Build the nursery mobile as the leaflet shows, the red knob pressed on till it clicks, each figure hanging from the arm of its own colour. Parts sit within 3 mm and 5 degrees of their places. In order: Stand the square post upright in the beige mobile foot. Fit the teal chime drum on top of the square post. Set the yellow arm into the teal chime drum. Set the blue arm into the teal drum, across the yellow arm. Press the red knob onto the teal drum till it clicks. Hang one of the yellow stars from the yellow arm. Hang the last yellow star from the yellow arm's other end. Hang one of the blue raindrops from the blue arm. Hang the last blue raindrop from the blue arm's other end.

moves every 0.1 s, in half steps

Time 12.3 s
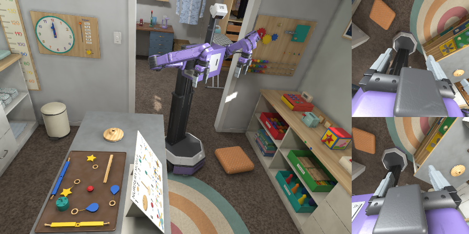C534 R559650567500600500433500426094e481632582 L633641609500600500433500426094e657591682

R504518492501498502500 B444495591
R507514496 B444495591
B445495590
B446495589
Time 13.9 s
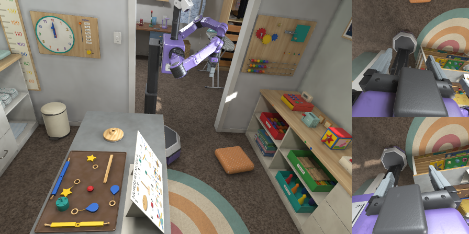C534 R583651622500600500507500400094e523632577 L605641704500600500507500400094e568591779

R503500503500502500500 L503502503 B489499515
R501500502 L503502501 B493499508
hold
hold
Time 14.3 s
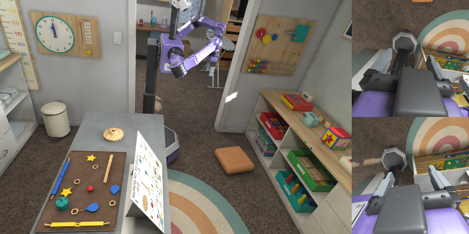C534 R582651625500600500509500400094e523632578 L602641708500600500510500400094e562591781

hold
hold
hold
hold
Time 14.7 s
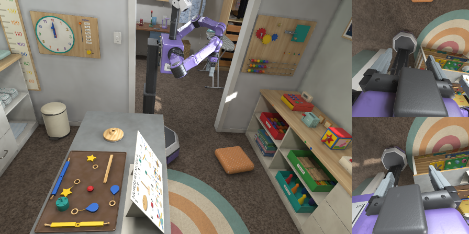C534 R582651624500600500509500400094e522632578 L603641707500600500510500400094e562591781

hold
hold
hold
hold
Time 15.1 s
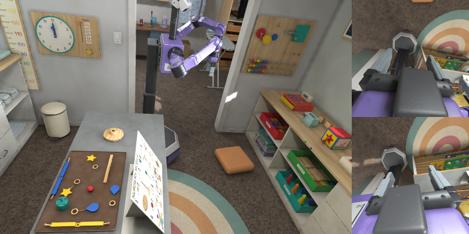C534 R582651624500600500509500400094e523632578 L603641707500600500510500400094e562591781

hold
hold
hold
B500500500
B497500500
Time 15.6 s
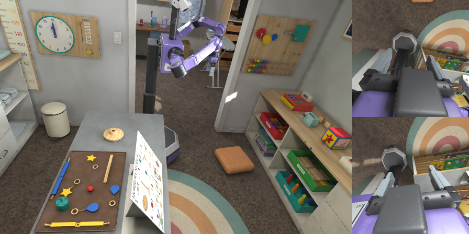C534 R582651624500600500510500400094e523632578 L603641707500600500510500401094e562591781

B491500500
B483500500
B475500497
B468500494
